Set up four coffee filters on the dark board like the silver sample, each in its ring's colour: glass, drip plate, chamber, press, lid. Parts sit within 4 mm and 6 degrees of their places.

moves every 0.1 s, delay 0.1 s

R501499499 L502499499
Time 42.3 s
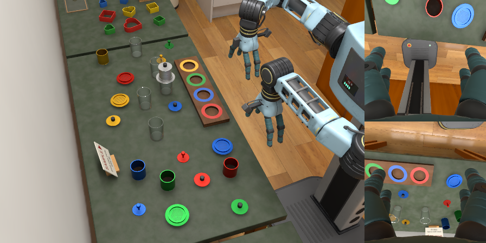C548 R563715516501600500539500408111t519434631i519566631m481566631r481434631e603679578 L571717444500600500461500592112t519566631i519434631m481434631r481566631e614671381

hold
R501500500
R500500501499500500500 L501500500
R499501501498500499500
R497501502497499499500
R496502502497499499500e501507500 Le499500501
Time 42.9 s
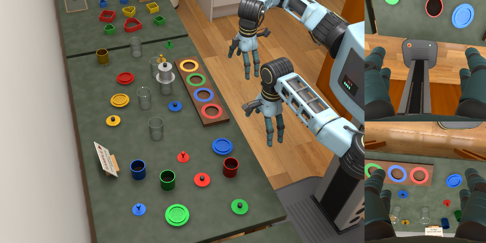C548 R562715517501600498539498408111t519434631i519566631m481566631r481434631e603679579 L571717444500600500461500592112t519566631i519434631m481434631r481566631e614672381

R495503502496498499500e502509500
R494504501494498498500e502511500
R492506500493497498500e501512499
R491507499492496498500e499514498
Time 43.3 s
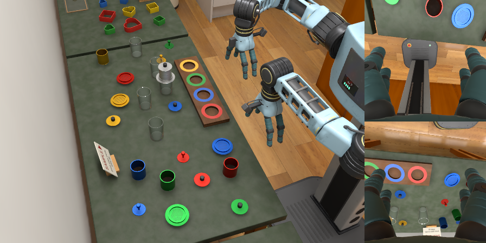C548 R560717517504600492541491409111t519434631i519566631m481566631r481434631e604683579 L571717444500600500461500592112t519566631i519434631m481434631r481566631e614671381

R490508496492495498500e497516497
R490509493491493498500e495518495
R489510490490492498500e493517494
R489511486489490498500e491520492
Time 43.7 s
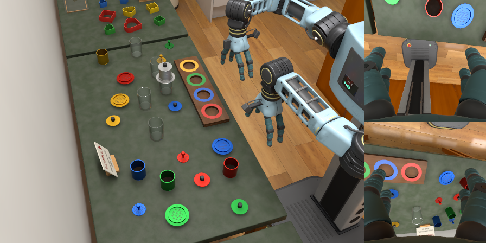C548 R556720516508598482547481414111t519434631i519566631m481566631r481434631e603688577 L571717444500600500461500592112t519566631i519434631m481434631r481566631e614671381

R489511481489488498500e486518489
R488510476490486499500e483518487
R487509472491484500500e478513484
R487508469491483501500e477513482
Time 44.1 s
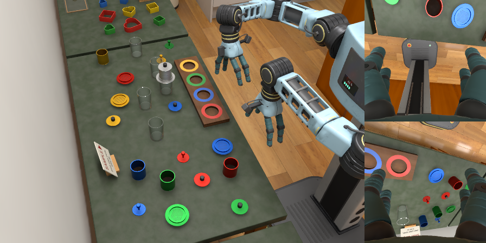C548 R552724508513595472559470425111t519434631i519566631m481566631r481434631e598694573 L571717444500600500461500592112t519566631i519434631m481434631r481566631e614671381

R487506467493481502500e474508480
R487504466494480503500e473504479
R487502466496480504500e471496478
R487500467498480505500e471492477
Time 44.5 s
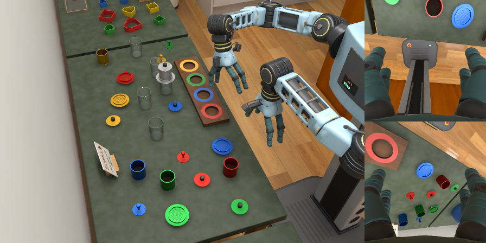C548 R547726497518593469574466442111t519434631i519566631m481566631r481434631e589696566 L571717444500600500461500592112t519566631i519434631m481434631r481566631e614671381

R486498469500480506500e472485478 L502499499
R486496473503481508500e473483477
R485495478504482508500e476478479
R484493483506483509500e479475481
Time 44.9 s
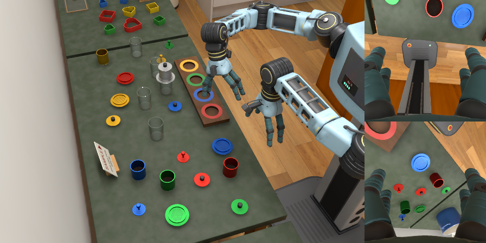C548 R542725488518595475588473460111t519434631i519566631m481566631r481434631e580691559 L571717444500600500461500592112t519566631i519434631m481434631r481566631e614671381

R483492488507485509500e483472484
R482490493508487509500e484471483
R482489498509489509500e488470487
R482488502509490509500e491472488 Le500501500
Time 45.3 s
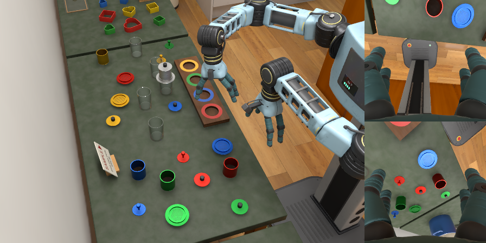C548 R535722485512598486595484474111t519434631i519566631m481566631r481434631e574681554 L571717444500600500461500592112t519566631i519434631m481434631r481566631e614671381

R483488505508492509500e494474490
R485488506508494508500e496476492
R486488507507496507500e497479493
R489489507506497505500e498483494
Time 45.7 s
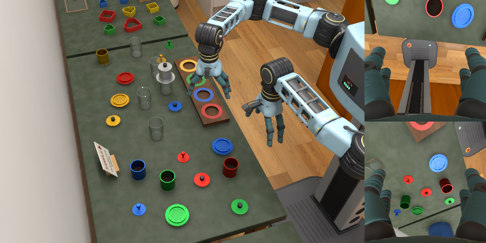C548 R529719487504600495598495481111t519434631i519566631m481566631r481434631e573673551 L571717444500600500461500592112t519566631i519434631m481434631r481566631e614671381

R491491506505497504500e498486494
R494493504e499490496
R497496502502499502500
R500498501
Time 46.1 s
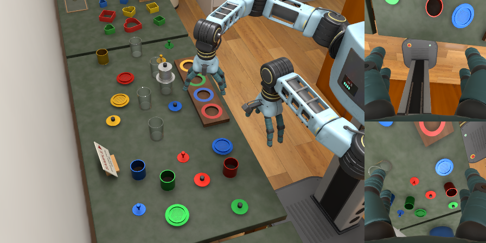C548 R526717489501600500599499483111t519434631i519566631m481566631r481434631e573669550 L571717444500600500461500592112t519566631i519434631m481434631r481566631e614671381

hold
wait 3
R503498499
hold
R503498499
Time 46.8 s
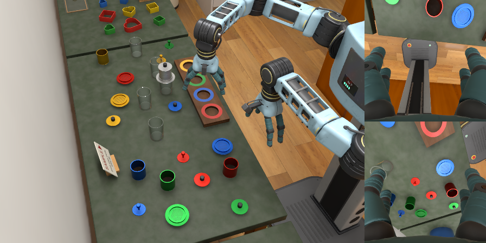C548 R526716489500600500599500483111t519434631i519566631m481566631r481434631e573669550 L571717444500600500461500592112t519566631i519434631m481434631r481566631e614671381

hold
hold
hold
B502495498
B506487495
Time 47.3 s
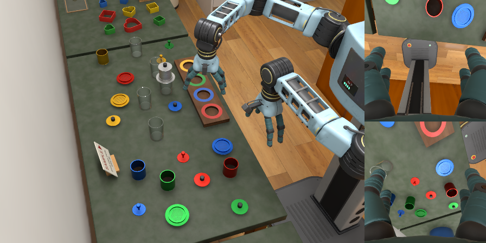C548 R527716490500600500599500483111t519434631i519566631m481566631r481434631e572669551 L571717444500600500461500592112t519566631i519434631m481434631r481566631e614671382

B510478492
B514469489
B518461486
B521455483
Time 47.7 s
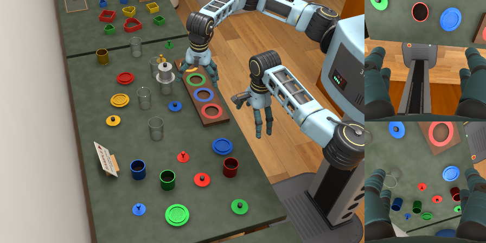C548 R517716504500600500598500480111t519434631i519566631m481566631r481434631e565669563 L560717457500600500464500593112t519566631i519434631m481434631r481566631e601671393

B523449481
B525444480
B526441479
B527440478
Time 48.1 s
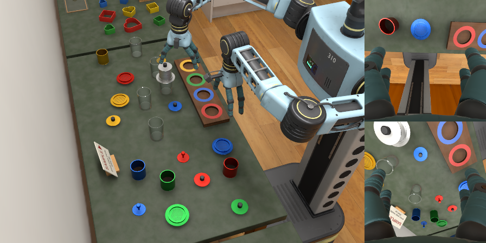C548 R500716531500600500597500474111t519434631i519566631m481566631r481434631e552669588 L540717482500600500470500595112t519566631i519434631m481434631r481566631e577671416

B527440477
B527441478
B525443479
B523447481
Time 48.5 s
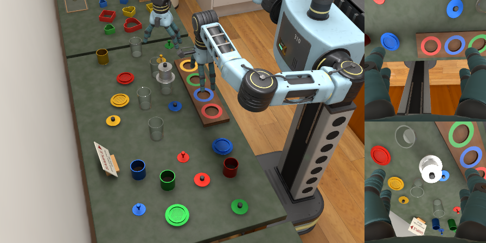C548 R484716562500600500595500467111t519434631i519566631m481566631r481434631e540669615 L520717510500600500476500597112t519566631i519434631m481434631r481566631e554671441

B521453483
B519460485
B515468488
B511476491
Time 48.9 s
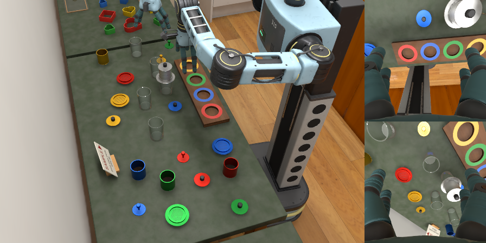C548 R474717585500600500593500463111t519434631i519566631m481566631r481434631e532669634 L508717531500600500481500598112t519566631i519434631m481434631r481566631e538671460

B507484494
hold
hold
hold
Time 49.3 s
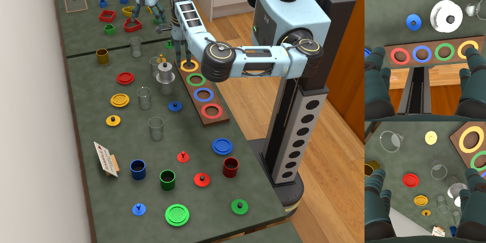C548 R473716590500600500593500462111t519434631i519566631m481566631r481434631e531669639 L506717536500600500482500598112t519566631i519434631m481434631r481566631e535671464

hold
hold
hold
hold
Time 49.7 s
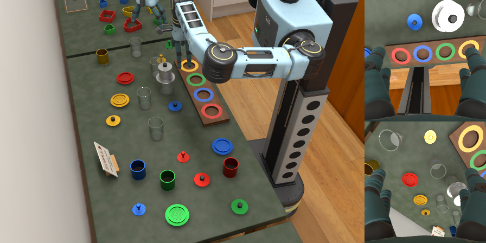C548 R473716589500600500593500462111t519434631i519566631m481566631r481434631e531669639 L506717535500600500482500598112t519566631i519434631m481434631r481566631e535671465

hold
hold
hold
hold
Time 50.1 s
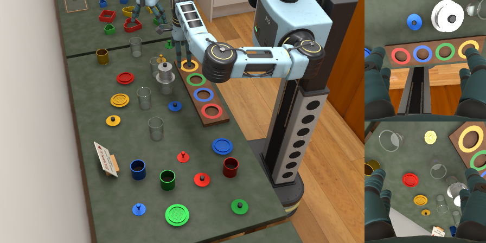C548 R473716589500600500593500462111t519434631i519566631m481566631r481434631e531669639 L506717535500600500482500598112t519566631i519434631m481434631r481566631e535671465

hold
R501501493t500511500i500490500m500490500r500510500 L501502487t500489500i500511500m500511500r500489500
R501503485t500512500i500488500m500488500r500512500 L501504472t500488500i500512500m500512500r500488500
R500505474500499500500t500511500i500489500m500489500r500511500 L500507453t500489500i500511500m500511500r500489500
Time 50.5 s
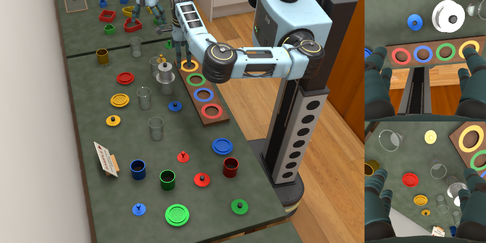C548 R473717588500600500593500462099t519443632i519558632m481558632r481442632e530669638 L506718532500600500482500598099t519557631i519442632m481442632r481558632e535672462

R499507467500497500500t500511499i500490499m500490499r500510499 L500510440t500493500i500507500m500507500r500493500
R499508463500497500500t500511500i500489500m500489500r500511500 L499512432t500493500i500510501m500510501r500490501
R499509462500497501500t500510500i500489500m500489500r500511500 L500512429t500497500i500503500m500503500r500497500
R499509462500497501500t500505500i500496500m500496500r500504500 L500512429i500501500m500501500r500498500
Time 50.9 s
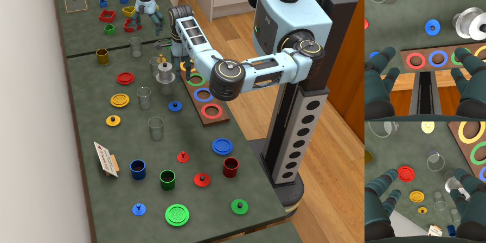C548 R472720577500600500594500465074t519456631i519546631m481546631r481454631e525669632 L505721511500600501482499598082t519549631i519451632m481451632r481549632e542675444

R499510463500496500500t500503500i500496500m500496500r500504500 L500513429t500489500i500516500m500516500r500484500
R499510463t500502500i500497500m500497500r500503500 L500513428499501500500t500499499i500501499m500501499r500499499
R499510462500497500500t500508499i500488499m500488499r500512499 L500513428t500494500i500509500m500509500r500491500
R499510462500497501500t500503500i500496500m500496500r500504500 L500513428t500505500i500493499m500493499r500507499
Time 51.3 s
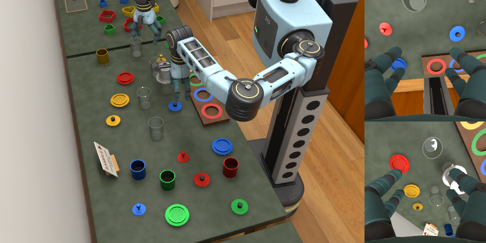C548 R471723564501600501595500468063t519461631i519540631m481540631r481460631e520670623 L505726488500600501483499598071t519545631i519457632m481457632r481543632e553677428

R499510463499496501500t500498500i500501500m500501500r500499500 L500514429
R499511464499496501500 L499514430
R499512464 L500515430
R499513464500497500500 L499515430i500499500m500499500
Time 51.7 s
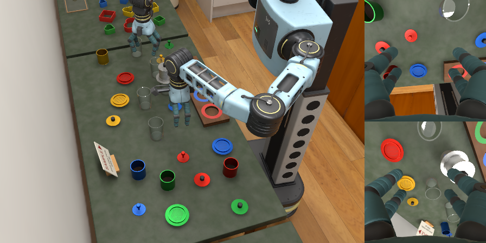C548 R470727552500600500596500472065t519459631i519541631m481541631r481459631e516672614 L504731464500600501483499599080t519548631i519452631m481452631r481548631e566680418

R499514464500497500500 L500516430
R499515465500496500500 L499517430500501500500
R499516466 L500518431
R499518467499497501500 L500520432e516502493
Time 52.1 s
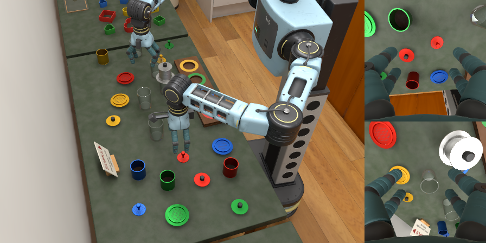C548 R470732540501600501597499476066t519459631i519541631m481541631r481459631e513674603 L504736441500600501484499599080t519548631i519451631m481451631r481548631e576681413

R499521469499497501500 L500521432e512500495
R499524471499496501500 L499524434e508502497
R500526475e499511471 L499527435
R500530480500497501500 L499533438
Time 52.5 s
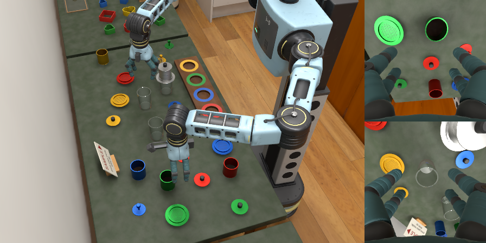C548 R469740529500600500598500480066t519459631i519541631m481541631r481459631e512678593 L503745418500600501484499599080t519548631i519451631m481451631r481548631e579682412

R500531485500497501500 L499538443
R500528491500497500500 L500543454
R500520497 L500544466
R501512499499498500500 L500538480
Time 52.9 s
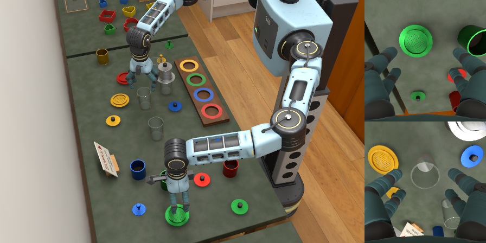C548 R469749525500600501598500483066t519459631i519541631m481541631r481459631e513682587 L503758401501600501484499599080t519548631i519451631m481451631r481548631e577686413

L500529491
L500517498
L500508501499501501500
hold
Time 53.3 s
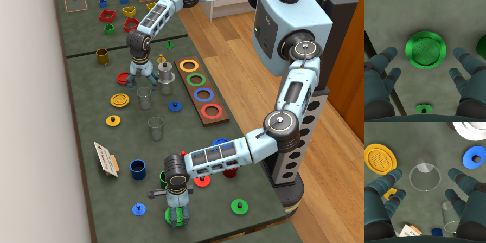C548 R469751525500600500599500484066t519459631i519541631m481541631r481459631e513683587 L503766398500600501484499599080t519548631i519451631m481451631r481548631e575689414

hold
R501499502
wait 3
R501499503 L502498503
hold
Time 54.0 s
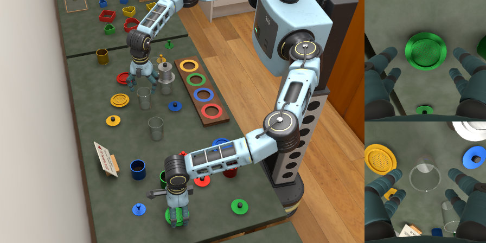C548 R469751525500600500599500484066t519459631i519541631m481541631r481459631e513683587 L503766398500600500485500599080t519548631i519451631m481451631r481548631e575689414

R501499503
L501498502
hold
hold
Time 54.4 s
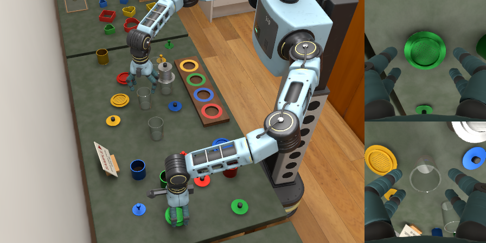C548 R469750526500600500599500484066t519459631i519541631m481541631r481459631e513683588 L503766398500600500484500599080t519548631i519451631m481451631r481548631e575688414

R501511500t500502500i500498500m500498500r500502500 L501509501
R501521499t500505500i500495500m500495500r500505500 L500519500
R501525499t500505500 L500523500
R500522500t500505500i500495500m500495500r500505500 L500520500
R501515500t500505500i500495500m500495500r500505500 L501514501
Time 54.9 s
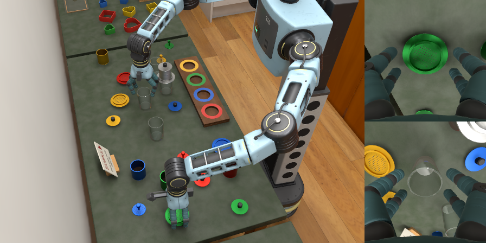C548 R469757525500600500599500484057t519463631i519537631m481537631r481463631e513686586 L503772398500600500484499599080t519548631i519451631m481451631r481548631e573691416

R501509501t500505500i500495500m500495500r500505500 L502508501
Rt500505500i500495500m500495500r500505500
Rt500505500i500495500m500495500r500505500
Rt500505500i500495500m500495500r500505500
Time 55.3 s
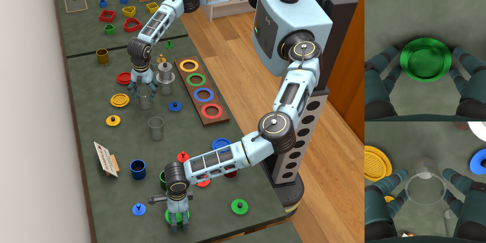C548 R468760525500600500599500484046t519469631i519532631m481532631r481468631e513687585 L503775398500600500484500599080t519548631i519451631m481451631r481548631e573692416

R501500501t500505500i500495500m500499500r500505500
Rt500499500i500494500r500502500
Rt500504499i500492498m500491498r500507498
Rt500510497i500485496m500483496r500515496
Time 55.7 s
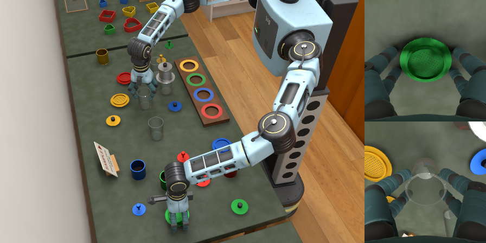C548 R468760525500600500599500484041t519471631i519529632m481531632r481471632e513687585 L503775398500600500484500599080t519548631i519451631m481451631r481548631e573692416

Rt500515496i500480494m500478494r500521494
R501500501r500521494
Rt500513497
Ri500481494
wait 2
R507490499
R515480496
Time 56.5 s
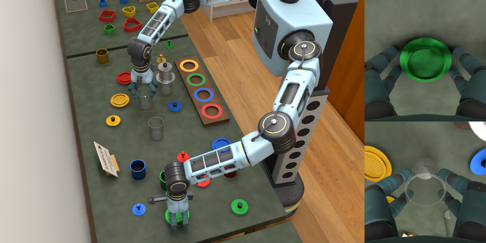C548 R469760525500600500599500484037t519474630i519527631m481529631r481472631e513687585 L503775398500600500485500599080t519548631i519451631m481451631r481548631e573692416

R530473492
R544472490500499500500
R556476492
R563480496500498500500
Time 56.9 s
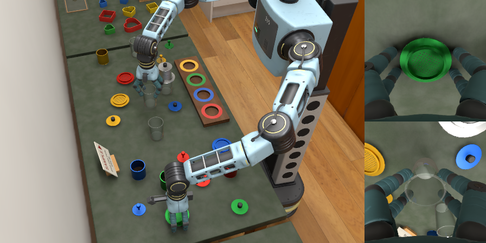C548 R479752522500600500599500484037t519474630i519527631m481529631r481472631e512682591 L503775398500600500484500599080t519548631i519451631m481451631r481548631e573692416

R565485504
R565489512500498499500
R562492522
R559493531500498499500e504492534
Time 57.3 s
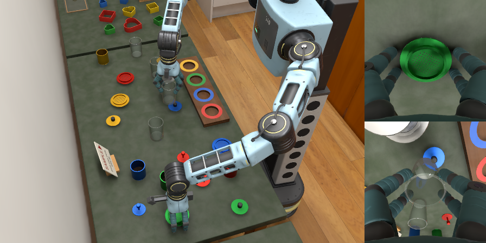C548 R499747523499600500599501486037t519474630i519527631m481529631r481472631e513679599 L503775398500600500485500599080t519548631i519451631m481451631r481548631e573692416

R552495542e507493540
R546497550500498499500e511494546 Le497500501
R537500556e516496551
R529502560501498499500
